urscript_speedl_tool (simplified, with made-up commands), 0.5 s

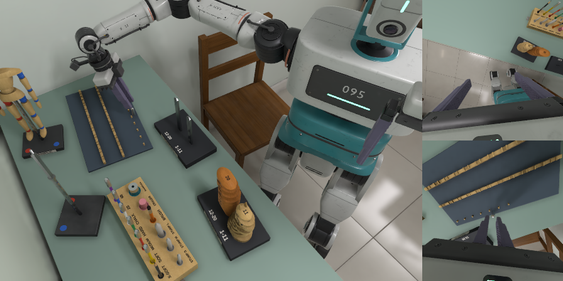R -290 810 782, 26 97 -2, 7 1 100, 21. L 330 467 283, 0 100 0, -86 0 51, 128. Base. Camera 884, 0 80 60, 100 0 0

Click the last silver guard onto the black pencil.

right: speedl(in_tool([0.006, 0.001, 0.027, -0.01, 0.00, 0.00]), a=5)
right: rq_move(214)
left: speedl(in_tool([0.000, 0.000, 0.000, 0.00, 0.00, 0.00]), a=5)
left: rq_move(0)
set_base([0.000, 0.000, 0.000])
